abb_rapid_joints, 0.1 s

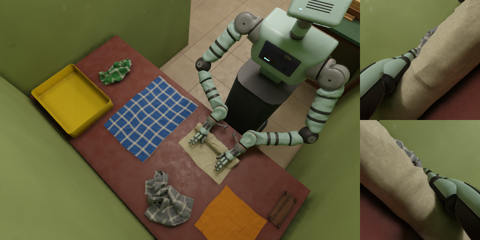R joints 44 26 -69 86 1 -81 117, 544 -71 -4, 46 -3 -89, 89 -7 46, 26, tips 48 87 62, 23 121 81, 3 129 86. L joints 31 29 -51 88 -9 -56 91, 558 119 -4, 46 -4 -88, -88 7 -47, 25, tips 46 -87 62, 23 -121 82, 3 -129 85. Torso joints 266. Base. Camera 927 111 1178, -30 -27 -91, -68 73 1
T_ROB_R: MoveAbsJ [43.9,25.6,-69.1,86.1,1.0,-80.9,116.8], vmax, fine, tool0;
T_ROB_R: g_MoveTo 25.5;
T_ROB_R: Set_thumb [48.0,86.7,62.3];
T_ROB_R: Set_index [22.7,120.8,81.1];
T_ROB_R: Set_middle [3.2,128.8,85.6];
T_ROB_L: MoveAbsJ [31.4,29.1,-50.7,88.5,-9.2,-55.8,90.8], vmax, fine, tool0;
T_ROB_L: g_MoveTo 24.6;
T_ROB_L: Set_thumb [46.1,-87.4,62.1];
T_ROB_L: Set_index [22.5,-120.6,81.6];
T_ROB_L: Set_middle [3.2,-128.6,85.3];
Set_torso [266.3];
Set_base [0.0,0.0,0.0];

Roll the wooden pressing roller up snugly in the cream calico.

T_ROB_R: MoveAbsJ [44.9,25.1,-69.2,83.7,0.6,-79.0,116.6], vmax, fine, tool0;
T_ROB_R: g_MoveTo 25.0;
T_ROB_R: Set_thumb [47.1,87.2,62.3];
T_ROB_R: Set_middle [3.1,128.7,85.7];
T_ROB_L: MoveAbsJ [32.7,28.3,-50.7,85.9,-9.7,-54.3,90.7], vmax, fine, tool0;
T_ROB_L: g_MoveTo 24.8;
T_ROB_L: Set_thumb [46.0,-87.3,62.3];
T_ROB_L: Set_index [22.4,-119.7,82.1];
Set_base [0.1,0.0,0.0];
